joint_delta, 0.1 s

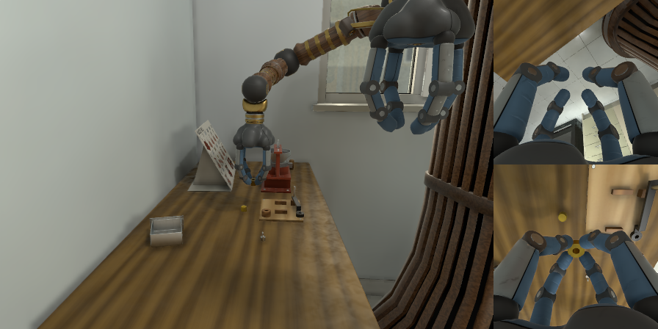R joints 41 68 -109 105 62 -78 -55, 591 -115 122, 1 0 -100, -57 82 -1, 22, tips 0 -20 179, 21 0 178, 0 21 179, -21 0 179. L joints -87 -62 98 140 77 -115 132, 413 417 367, 0 0 -100, 0 -100 0, 36, tips 0 28 179, 27 0 179, 0 -27 179, -27 0 179. Torso joints 524. Base. Camera 703 892 420, -9 -97 -24, -100 9 0

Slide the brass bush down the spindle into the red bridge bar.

R563524487557512491490485t500509495i488500494m500486493r513501493 L499499501500501499501499t500499500i500500501m500500501r500500501 B500500500
